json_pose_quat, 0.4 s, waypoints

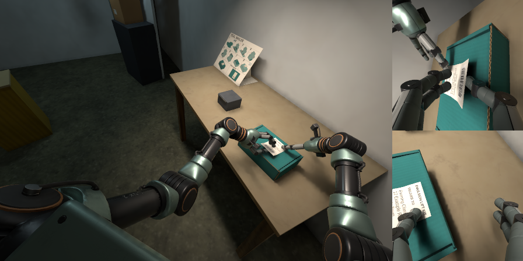R 767 -180 103, 59 29 -75, 56 -82 13, 121, tips 0 -70 145, 12 68 146, -12 68 146. L 680 -54 111, 36 -79 -49, -52 27 -81, 20, tips 0 19 145, 12 -18 146, -12 -18 146. Base. Camera 125 34 685, 63 31 -71, 43 -90 0
{"right": {"position": [0.767, -0.180, 0.103], "rotation": [0.045, -0.887, -0.299, -0.350], "gripper": 0.121, "thumb": [0.000, -0.070, 0.145], "index": [0.012, 0.068, 0.146], "middle": [-0.012, 0.068, 0.146]}, "left": {"position": [0.680, -0.054, 0.111], "rotation": [0.015, -0.335, 0.797, -0.502], "gripper": 0.020, "thumb": [0.000, 0.019, 0.145], "index": [0.012, -0.018, 0.146], "middle": [-0.012, -0.018, 0.146]}, "base": [0.000, 0.000, 0.000]}

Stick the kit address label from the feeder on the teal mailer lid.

{"right": {"position": [0.765, -0.184, 0.112], "rotation": [0.046, -0.909, -0.244, -0.335], "gripper": 0.120, "thumb": [0.000, -0.069, 0.145]}, "left": {"position": [0.682, -0.054, 0.110], "thumb": [0.000, 0.019, 0.146], "middle": [-0.012, -0.017, 0.146]}}
